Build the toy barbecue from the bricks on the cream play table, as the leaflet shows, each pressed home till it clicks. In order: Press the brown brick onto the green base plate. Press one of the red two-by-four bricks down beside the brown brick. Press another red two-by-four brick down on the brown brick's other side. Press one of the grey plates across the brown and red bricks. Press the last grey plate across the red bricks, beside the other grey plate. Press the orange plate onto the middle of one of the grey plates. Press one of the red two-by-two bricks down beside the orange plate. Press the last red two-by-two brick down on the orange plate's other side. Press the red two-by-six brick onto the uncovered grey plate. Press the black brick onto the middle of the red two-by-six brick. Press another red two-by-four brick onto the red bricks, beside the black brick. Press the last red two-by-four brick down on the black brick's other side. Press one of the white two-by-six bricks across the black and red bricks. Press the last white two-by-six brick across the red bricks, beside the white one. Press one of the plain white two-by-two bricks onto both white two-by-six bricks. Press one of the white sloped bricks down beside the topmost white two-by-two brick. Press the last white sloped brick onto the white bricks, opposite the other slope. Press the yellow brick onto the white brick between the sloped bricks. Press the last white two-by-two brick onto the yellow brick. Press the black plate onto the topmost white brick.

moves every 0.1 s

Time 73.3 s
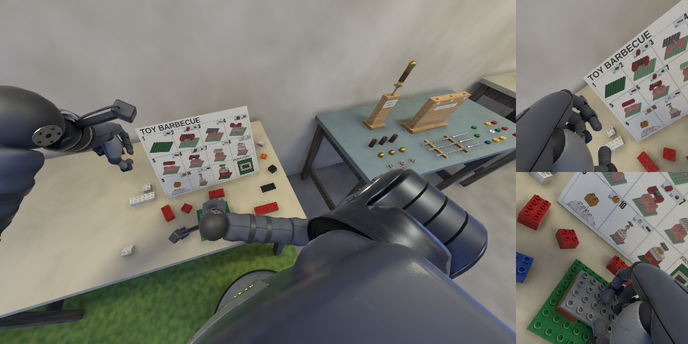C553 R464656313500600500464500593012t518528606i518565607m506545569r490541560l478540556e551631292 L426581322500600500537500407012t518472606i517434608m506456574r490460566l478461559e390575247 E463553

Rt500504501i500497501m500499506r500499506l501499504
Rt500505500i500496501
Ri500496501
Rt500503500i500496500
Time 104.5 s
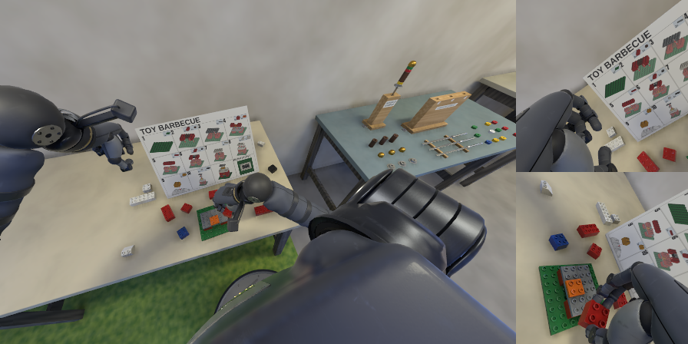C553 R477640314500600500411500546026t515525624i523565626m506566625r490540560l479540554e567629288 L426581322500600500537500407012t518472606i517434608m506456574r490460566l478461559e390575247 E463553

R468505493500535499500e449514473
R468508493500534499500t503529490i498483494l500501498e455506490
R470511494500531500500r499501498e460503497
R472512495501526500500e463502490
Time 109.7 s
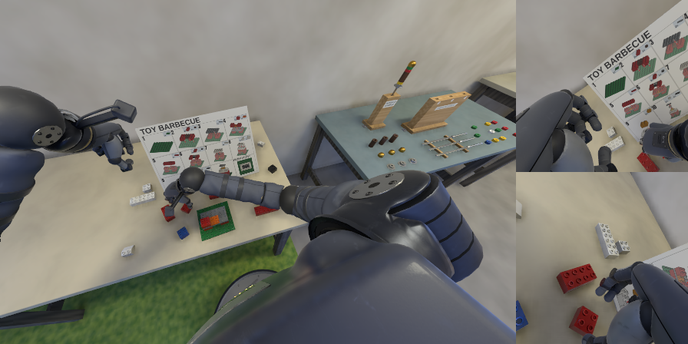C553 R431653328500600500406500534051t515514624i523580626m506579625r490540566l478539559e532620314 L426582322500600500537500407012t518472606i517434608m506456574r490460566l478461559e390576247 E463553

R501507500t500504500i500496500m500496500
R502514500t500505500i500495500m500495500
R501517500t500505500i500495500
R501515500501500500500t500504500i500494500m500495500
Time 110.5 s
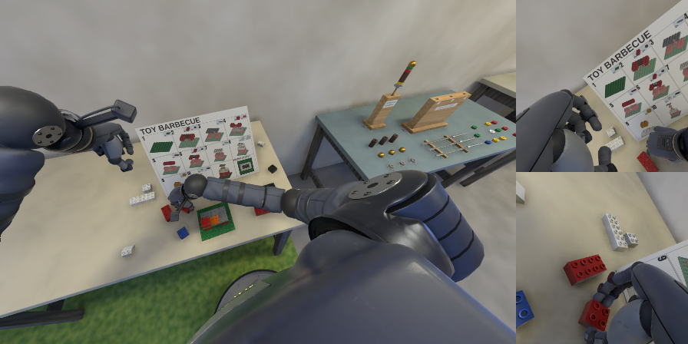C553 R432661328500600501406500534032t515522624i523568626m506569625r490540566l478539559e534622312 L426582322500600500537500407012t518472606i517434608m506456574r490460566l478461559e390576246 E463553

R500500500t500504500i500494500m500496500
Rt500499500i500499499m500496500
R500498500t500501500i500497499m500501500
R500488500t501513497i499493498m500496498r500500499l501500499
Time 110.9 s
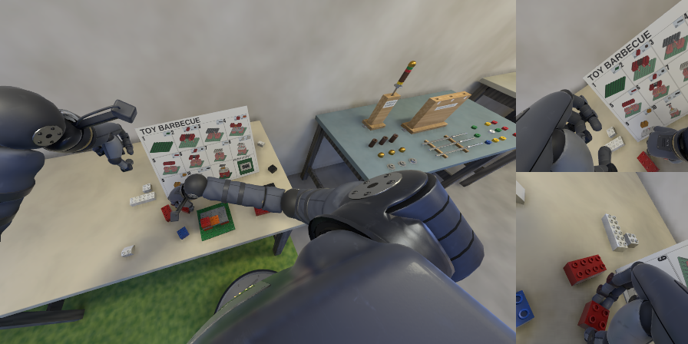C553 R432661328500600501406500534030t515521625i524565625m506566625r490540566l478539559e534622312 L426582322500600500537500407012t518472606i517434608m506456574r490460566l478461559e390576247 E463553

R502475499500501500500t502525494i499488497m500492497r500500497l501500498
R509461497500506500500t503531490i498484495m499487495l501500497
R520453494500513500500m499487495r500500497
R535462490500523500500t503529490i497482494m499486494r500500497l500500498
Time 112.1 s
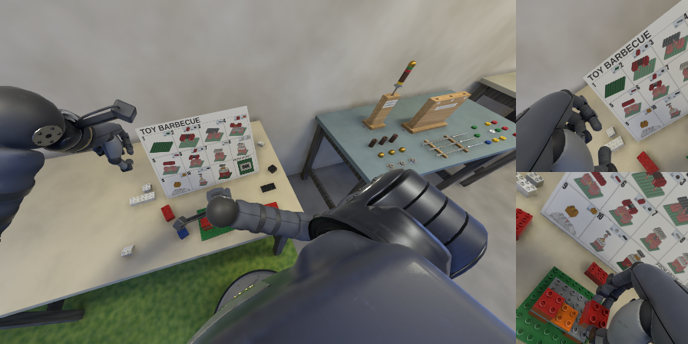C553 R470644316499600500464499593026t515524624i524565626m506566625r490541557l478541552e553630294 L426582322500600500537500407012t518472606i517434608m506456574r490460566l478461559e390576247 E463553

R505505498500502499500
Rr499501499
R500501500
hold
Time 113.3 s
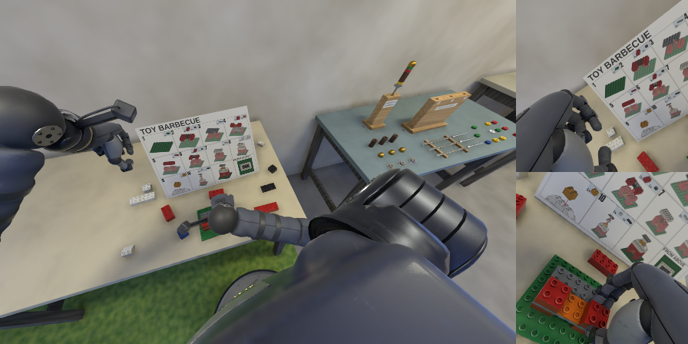C553 R471652316500600500469500595026t515524624i524565626m506566625r490542556l478541551e555631290 L426582322500600500537500407012t518472606i517434608m506456574r490460566l478461559e390576247 E463553

R501506500
R501508500
R501510500
R501509500
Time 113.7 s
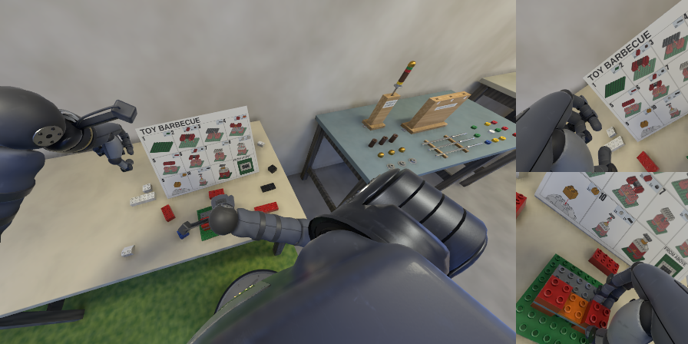C553 R471653316499600500469500595025t515524624i524564626m506565624r490542556l478541551e556631290 L426582322500600500537500407012t518472606i517434608m506456574r490460566l478461559e390576247 E463553

R501509500
hold
hold
R501505500t501516496i499491498m500493498e502499503
R501501500500500499500t500501500i500500501m500499500
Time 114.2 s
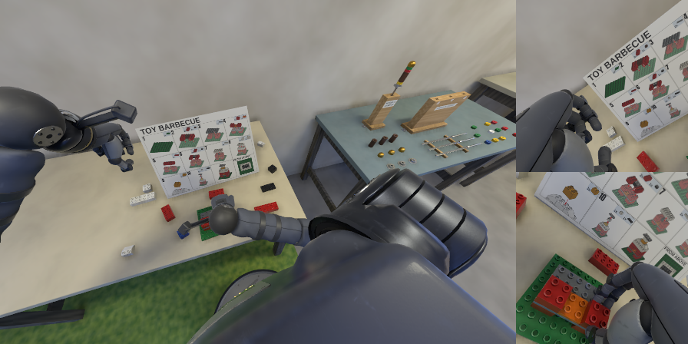C553 R471653316499600500469500595026t515524624i524565626m506566624r490542556l478541551e556631291 L426582322500600500537500407012t518472606i517434608m506456574r490460566l478461559e390576247 E463553

R501501500t500498500i500501500m500501500
R501501500t500498500i500503500m500503500
R501500500t500497500i500504499m500504500
R501497500t500494500i500510499m500508500r500499502l500499501
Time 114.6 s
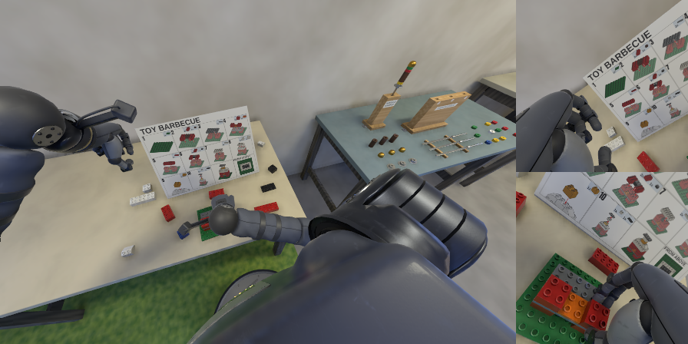C553 R471653316500600500469500595032t515521624i524568626m506569625r490542556l478541551e556631291 L426582322500600500537500407012t518472606i517434608m506456574r490460566l478461559e390576247 E463553

R500486500t500487499i500516499m500516500r501497503l501498505
R501475501500498500500t500481500i500522500m500522501r500499506l501498505
R512467503500489500500t500477500i500524500m500525500r500499504l501498504
R524465506500479500500t501482500i500521499m500522500r500500503l500500504
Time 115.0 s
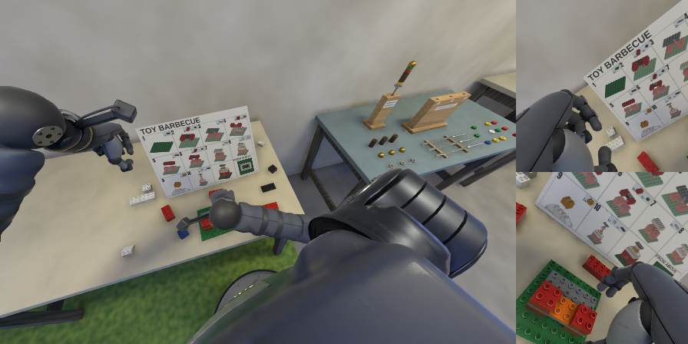C553 R474644316500600500463500593077t515501625i524593626m506592626r490540561l479539556e556630294 L426582322500600500537500407012t518472606i517434608m506456574r490460566l478461559e390576247 E463553

R532476509500471500500t500487498r500500502
R534490509500467500500i500506499r500500502l500500503e566468531
R533499508500465500500r500500502
R531503508500465500500r500500502
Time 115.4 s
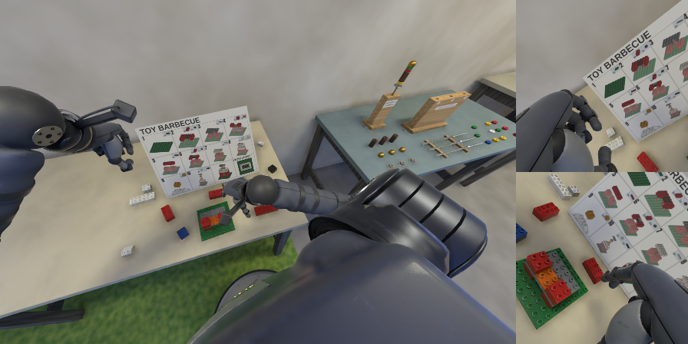C553 R487637320501600501424500565096t515488623i524606624m506606625r490540564l478539559e582617306 L426582322500600500537500407012t518472606i517434608m506456574r490460566l478461559e390576246 E463553

R530506507499465500500r500500502
R530508507499465501500
R530511508499465501500
R531515509499466500500
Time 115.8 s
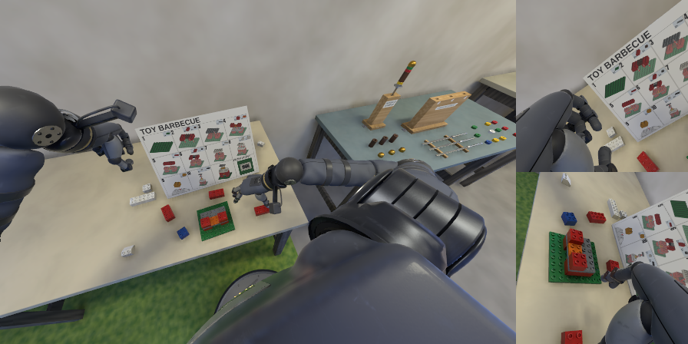C553 R501640323501600500401501516096t515488623i524606624m506606625r490540566l478539560e604588317 L426581322500600500537500407012t518472606i517434608m506456574r490460566l478461559e390576246 E463553

R530519509499469501500
R527522510500475501500
R519523507500483501500
R511520504500489500500
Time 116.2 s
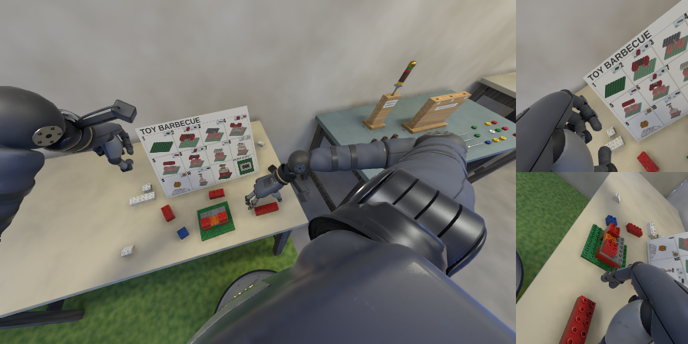C553 R512649326500600500402500478096t515488623i524606624m506606625r490540566l478539560e608574320 L426582322500600500537500407012t518472606i517434608m506456574r490460566l478461559e390576246 E463553

R505514501500494500500
R502507500
R501503500
hold
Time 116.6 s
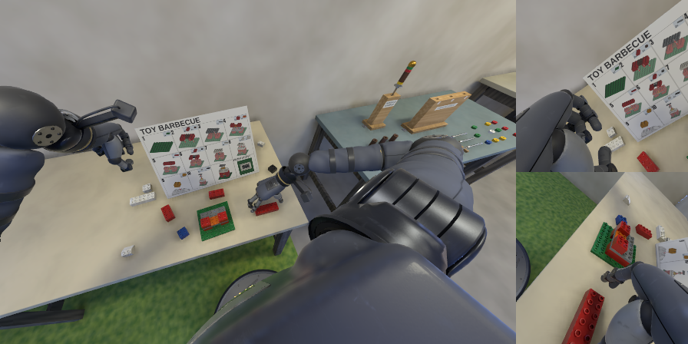C553 R513653327500600500404500473096t515488623i524606624m506606625r490540566l478539560e608576320 L426582322500600500537500407012t518472606i517434608m506456574r490460566l478461559e390576246 E463553

hold
hold
R499506500
R499511501500499499500
R499512501
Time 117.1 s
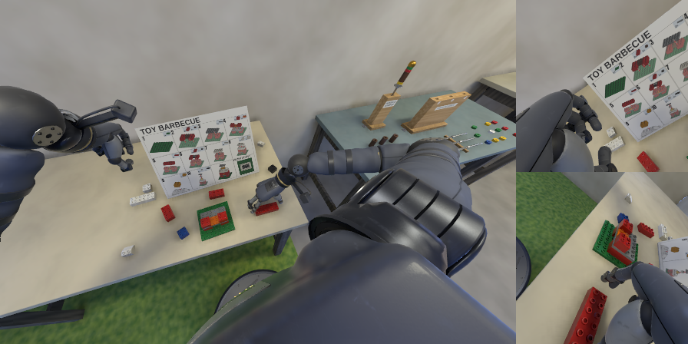C553 R513656327500600500404500472096t515488623i524606624m506606625r490540566l478539560e607578320 L426582322500600500537500407012t518472606i517434608m506456574r490460566l478461559e390576247 E463553

R500511500
R500511500
R500509500
R500505500
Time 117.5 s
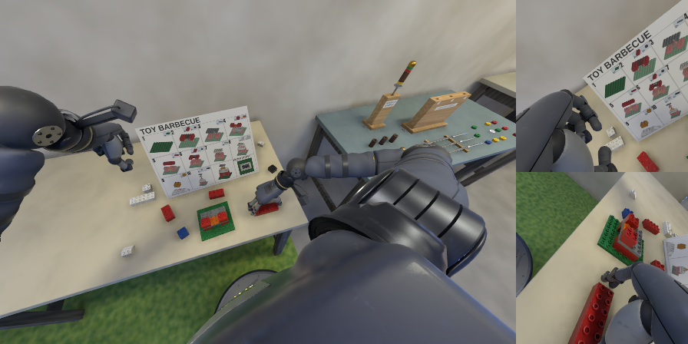C553 R513660327501600500404500472096t515488623i524606624m506606625r490540566l478539560e606582319 L426582322500600500537500407012t518472606i517434608m506456574r490460566l478461559e390576246 E463553

hold
hold
hold
R500501500t500510501i500495501m501495500
R500502500
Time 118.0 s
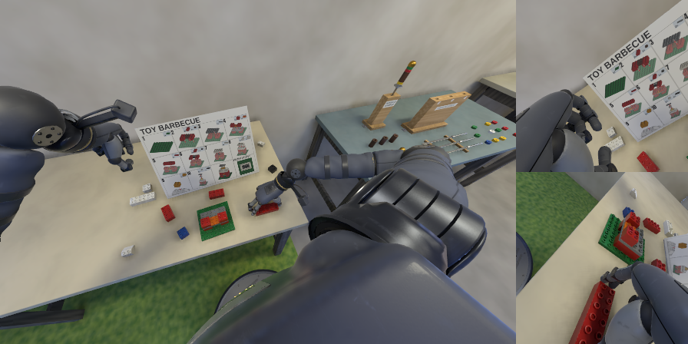C553 R513661327501600500404501472095t515493624i524603625m506603625r490540566l478539560e606582319 L426582322500600500537500407012t518472606i517434608m506456574r490460566l478461559e390576246 E463553

Rt500508501i500494501m500495500
Rt500503501i500498501m500499500
Rt500515502i499492502m500493501r500500499l500501499
Rt501528502i499486503m500487501r500500497l501500497
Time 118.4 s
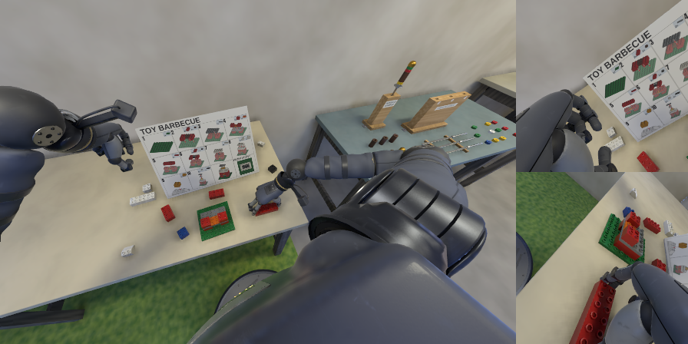C553 R513661327501600500404501472092t515495624i524602625m506601625r490540565l478539559e606582319 L426582322500600500537500407012t518472606i517434608m506456574r490460566l478461559e390576247 E463553

R500499500t502538500i499481503m500483500l501501497
R500489500r500500497
R498476500r500500497l501500498
R492461499l500500498
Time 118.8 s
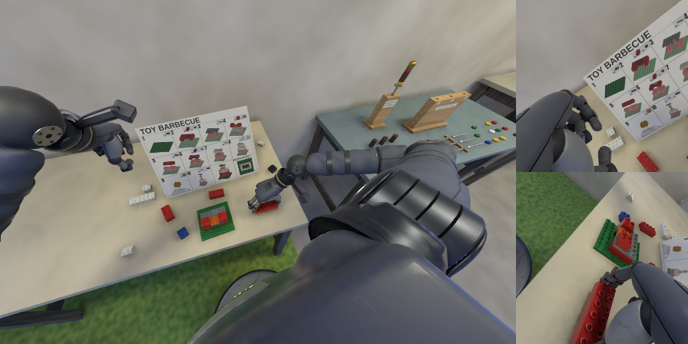C553 R512654327501600500404501472090t515496624i524601625m507601625r490540561l479539556e606579319 L426582322500600500537500407012t518472606i517434608m506456574r490460566l478461559e390576246 E463553

R482451497r500500497l500500498
R467456495500499500500
R453467494500498500500t501536499r500501497l500501498
R444480494500497500500
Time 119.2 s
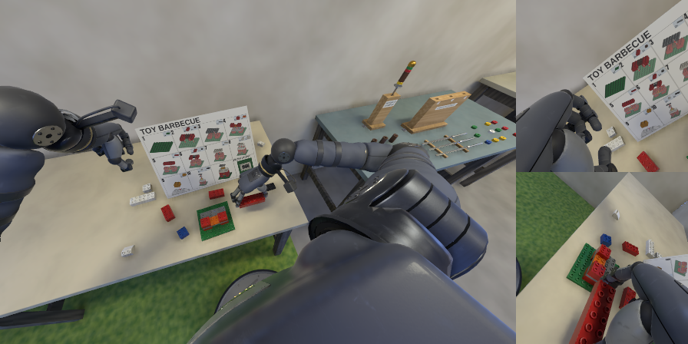C553 R496637325500600500404500470090t515496624i524601625m507601625r490540558l479540553e599585324 L426581322500600500537500407012t518472606i517434608m506456574r490460566l478461559e390576247 E463553

R440489494500497500500
R440498493499497500500r500501498l500501498
R442505492500497500500
R450513493
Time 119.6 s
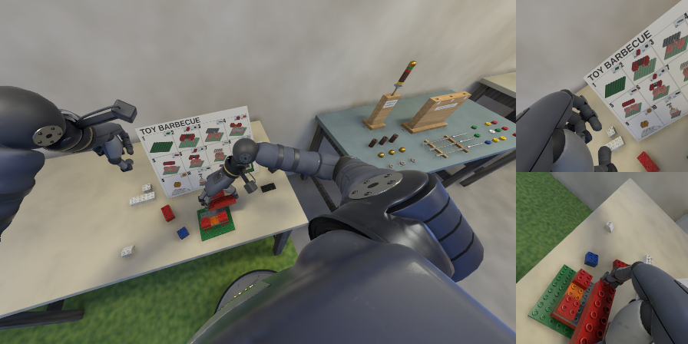C553 R470637322501600500406501466090t515496624i524602625m507601625r490541556l478541551e572604329 L426582322500600500537500407012t518472606i517434608m506456574r490460566l478461559e390575246 E463553

R461517495500499501500m499483500r499502499
R476519497
R488518498
R496512499
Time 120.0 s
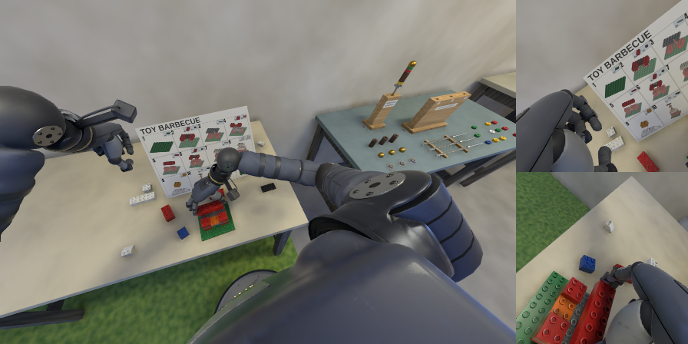C553 R461645321501600499406501466090t515496624i524602625m506601625r490543556l478542551e560609328 L426582322500600500537500407012t518472606i517434608m506456574r490460566l478461559e390576246 E463553

R499506500
hold
hold
R501500500
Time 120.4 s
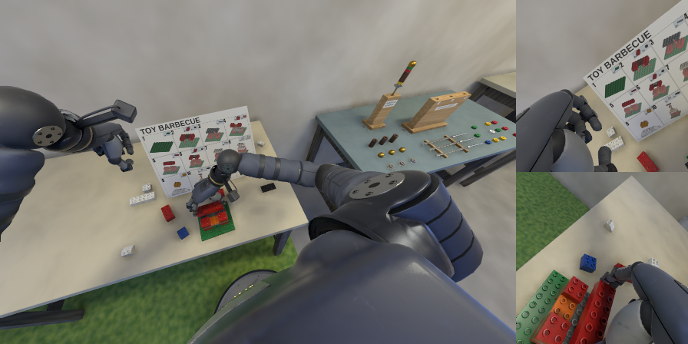C553 R461646321500600500406500466090t515496624i524602625m506601625r490543556l478542551e560610327 L426582322500600500537500407012t518472606i517434608m506456574r490460566l478461559e390576246 E463553

hold
R500500500
hold
R500501500
R502504500499500499500
R503507499
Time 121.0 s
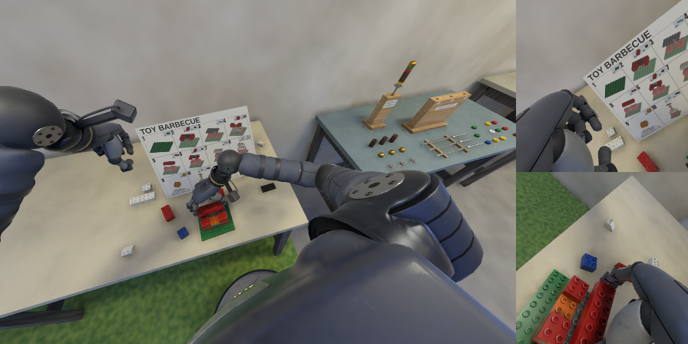C553 R461647321501600499406500466090t515496624i524602625m506601625r490543556l478542551e560610327 L426582322500600500537500407012t518472606i517434608m506456574r490460566l478461559e390576246 E463553

R502509499
R501510500
R500509499
R500508498
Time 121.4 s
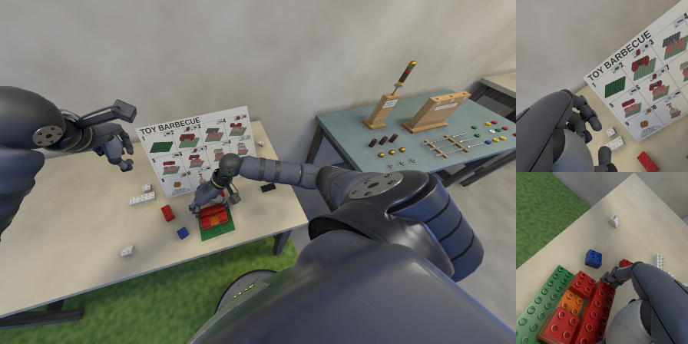C553 R461651321501600499406501466090t515496624i524602625m506601625r490543556l478542551e561611326 L426582322500600500537500407012t518472606i517434608m506456574r490460566l478461559e390576246 E463553

R500506499
R501505500
R501507500
R501510500
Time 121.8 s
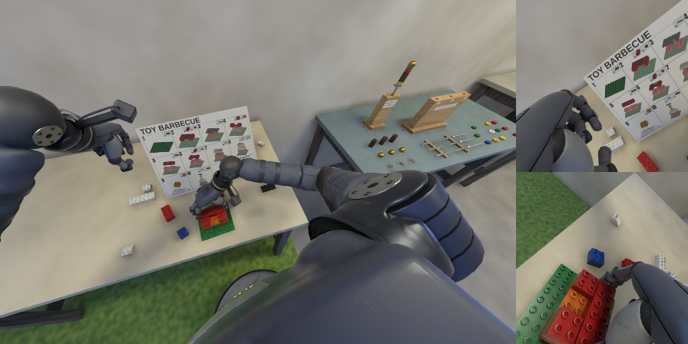C553 R461653320501600499406500466090t515496624i524601625m506601625r490543556l478542551e561611325 L426581322500600500537500407012t518472606i517434608m506456574r490460566l478461559e390576247 E463553

R502513500
R502515501
R503516501
R503517500
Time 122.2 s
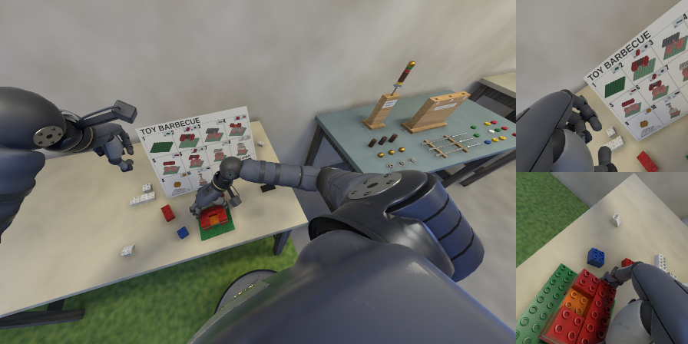C553 R461653321499600499406499466090t515495624i524601625m506600625r490543556l478542551e561612326 L426581322500600500537500407012t518472606i517434608m506456574r490460566l478461559e389576247 E463553

R504516498
R504516499
R502514503
R501514505
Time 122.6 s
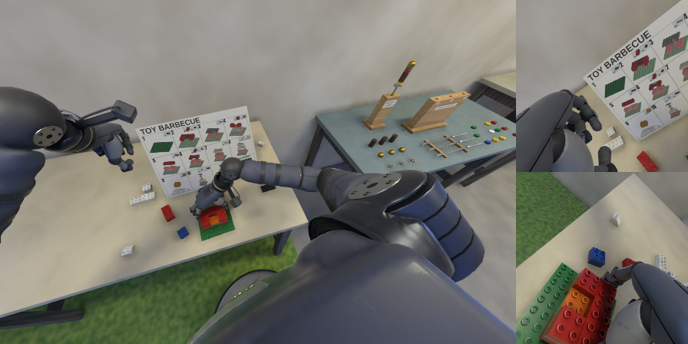C553 R461654321499600499406499466090t514496624i524601625m506601625r490543556l478542551e561612325 L426581322500600500537500407012t518472606i517434608m506456574r490460566l478461559e389576247 E463553

hold
hold
R502513503500500498500
hold
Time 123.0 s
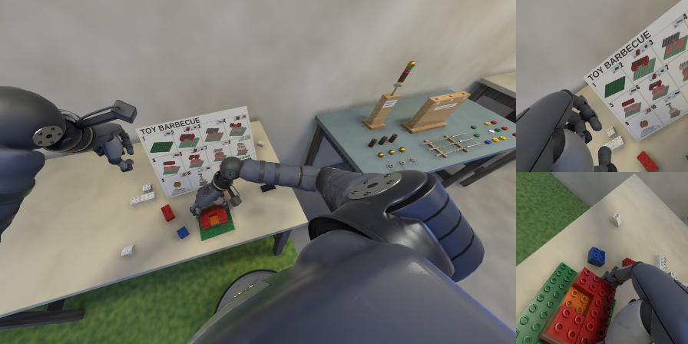C553 R461654321500600499406499465090t516496624i524601625m507601625r490543556l478542551e561612326 L426581322500600500537500407012t518472606i517434608m506456574r490460566l478461559e389576247 E463553

R501510503t500518502i499491502m500492501
R501504501501500499500t499500500i500499500m500499500
R500501500502500499500t500498500i500501500m500501500
R500501501t500498500i500501500m500502500
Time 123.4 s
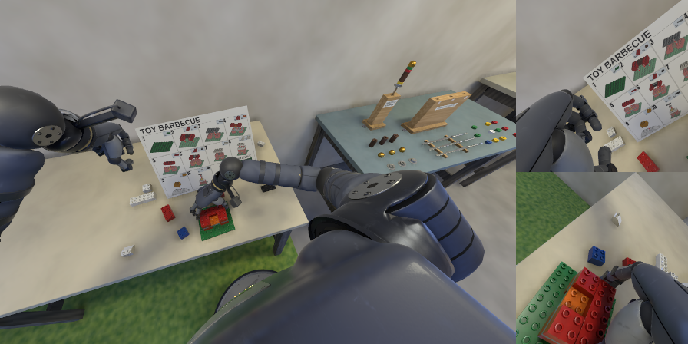C553 R461654321500600500406500465095t516492624i525604625m507602625r490543556l478542551e561612325 L426582322500600500537500407012t518472606i517434608m506456574r490460566l478461559e390575246 E463553

R500500500t500499500i500502499m500504500
R501498500t500496499i500502499m500504500r500499502l500499501
R500494500t499495499i499502499m499503500r501497503l500499504
R500489500i499501500r500498506l500499503
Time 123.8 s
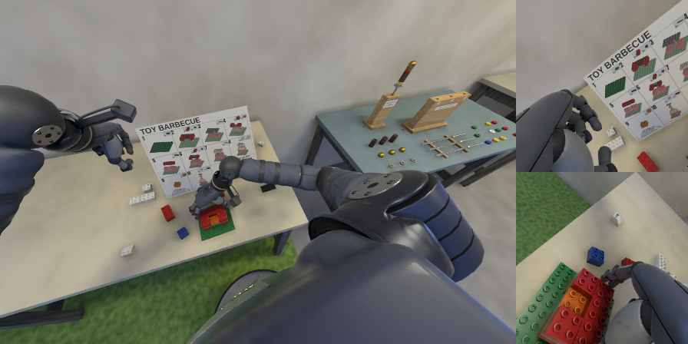C553 R461652321501600501406501465096t515488623i524606624m507606625r490541558l478540553e561611325 L426581322500600500537500407012t518472606i517434608m506456574r490460566l478461559e390575247 E463553

R500486499499500500500t500499500r500499504l501499505
R500485498498500499500
R500489498r500500502l500500503
R499495498r500500502l500500502
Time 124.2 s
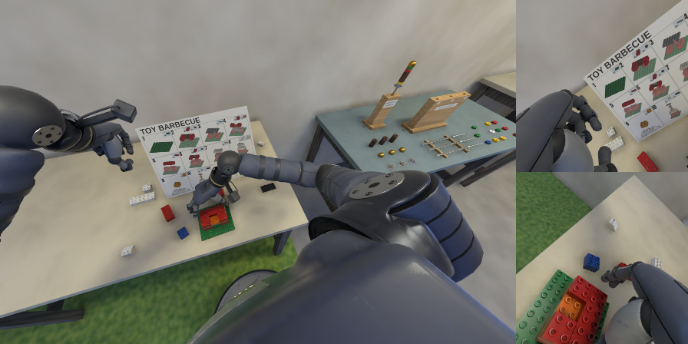C553 R461647320502600499406501465096t515488623i524606624m506606625r490540562l478540558e560610327 L426581322500600500537500407012t518472606i517434608m506456574r490460566l478461559e390575247 E463553

Rr500500502
R500500500r500500502
Rr500500502l501500501
Rt500508501i500488501m500491500r500500502l501499501
Rt500511501i500484501m500488500
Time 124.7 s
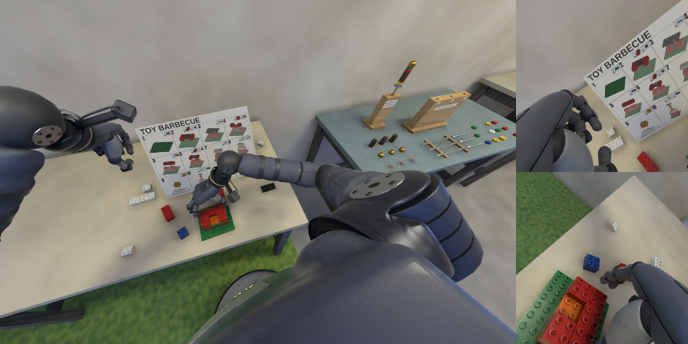C553 R461647320502600499406501465092t516493624i524598625m506601625r490540565l479539560e560610327 L426582322500600500537500407012t518472606i517434608m506456574r490460566l478461559e390576246 E463553

Rt499512501i500487500m500488500
Rt499511500m500489500
Rt500505500i500497500m500495500
Rt500505500m500495500
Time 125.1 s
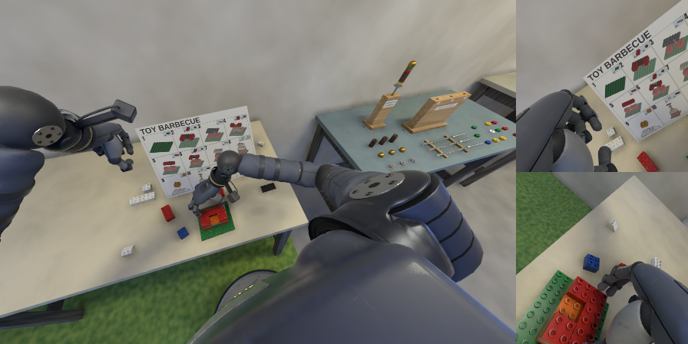C553 R461647320502600499406501465070t515504624i524589625m506590625r490540566l479539560e560610327 L426582322500600500537500407012t518472606i517434608m506456574r490460566l478461559e390576246 E463553

Rt500505500i500496500m500498500
Rt500502500i500499500
R500501500
R500504500
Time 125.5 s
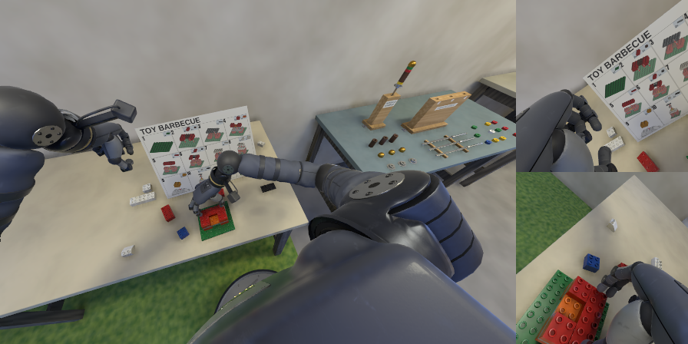C553 R461647320502600499406501465065t515507624i524587625m506588625r490540566l479539560e560610327 L426582322500600500537500407012t518472606i517434608m506456574r490460566l478461559e390576246 E463553

R500507500
R501511500
R502513500
R503515500
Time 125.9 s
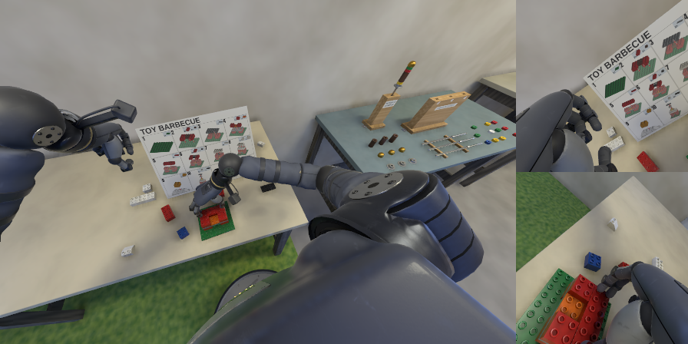C553 R461650320499600499406499465066t515506624i523587625m506587624r490540566l479539560e560611326 L426581322500600500537500407012t518472606i517434608m506456574r490460566l478461559e389576247 E463553

R504518501
R504521501m500501502
R504522500
R505522498i500501501
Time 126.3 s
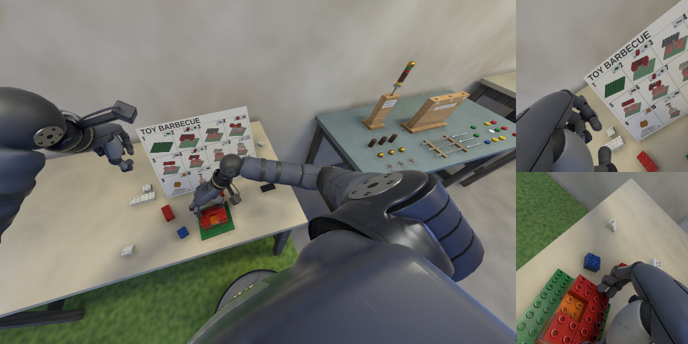C553 R460650321498600499406497465066t515505624i523586625m506586624r490540566l479539560e561611327 L426581322500600500537500407012t518472606i517434608m506456574r490460566l478461559e389576247 E463553

R505522499
R503522503t501502501i501501501m501502503
R503522505
Ri501502501
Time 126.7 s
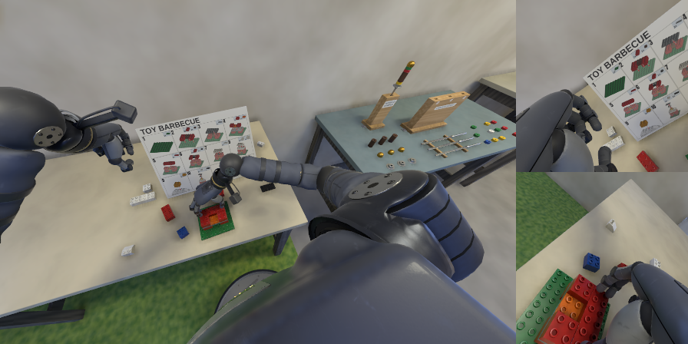C552 R460650321497600499406497465066t516505624i524586626m507586625r490540566l479539560e560611327 L426581322500600500537500407012t518472606i517434608m506456574r490460566l478461559e389576248 E463553

R503522504m500503502
Rt499502500i500502500
Rm499503503
R504523501t498502500i499502500m499503503
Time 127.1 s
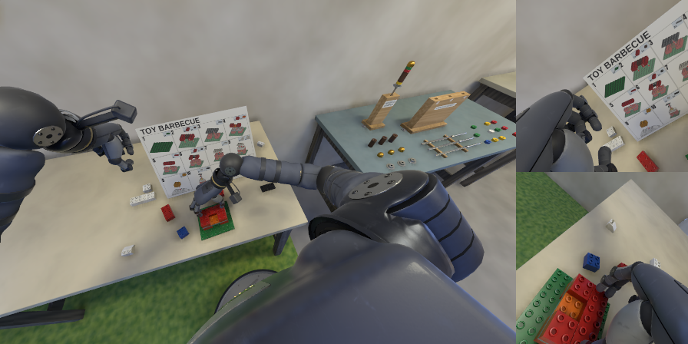C553 R460650321497600499406497465066t516506624i525587626m507586625r490540566l479539560e560611327 L426581322500600500537500407012t518472606i517434608m506456574r490460566l478461559e389576248 E463553

R505525498i499502500m499504503
R506526496t498503500m499504503
R506526496
R506526496i500503500m500504503
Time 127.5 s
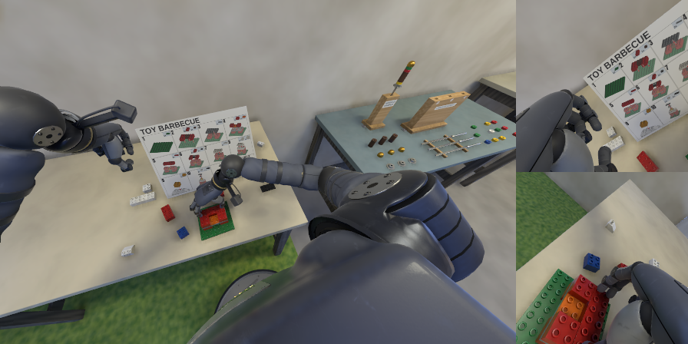C553 R460650321496600500406496465066t514506624i523587626m505587625r490540566l479539560e561611326 L426581322500600500537500407012t518472606i517434608m506456574r490460566l478461559e389576247 E463553

hold
Rt501503501m501504503
Ri502503500
Rt502503501m502504503
R504525498
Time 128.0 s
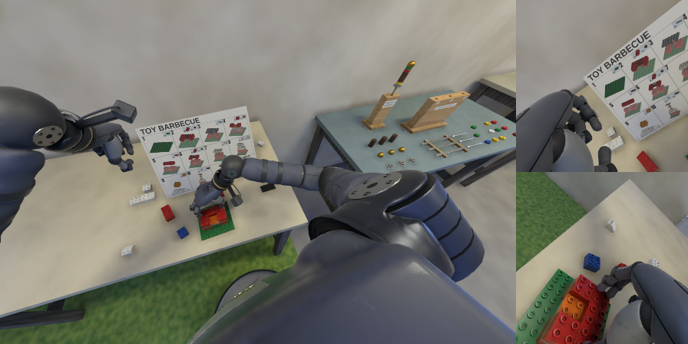C553 R460650320496600500406496466067t513506624i524589626m505587624r490540566l479539560e562611326 L426581322500600500537500407012t518472606i517434608m506456574r490460566l478461559e389576247 E463553

R503525501i500499500
R503525503i499500500m502502503
R503525505t501507500i499498500m501498501r500500499l500501499
R503525506t500508500i500497500m500497501r500500497l500500497
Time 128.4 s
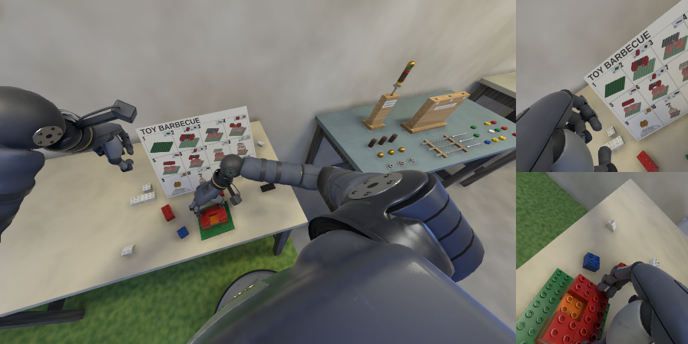C552 R460650322497600500406497465067t516505624i524589626m507586624r490540566l479539559e561611327 L426581322500600500537500407012t518472606i517434608m506456574r490460566l478461559e389576248 E463553

hold
Rt499507500i500498500r500500497l501500497
Rt498506500i499499500m499499502r500500497
Rt498505500i499500500r500501498l500501498
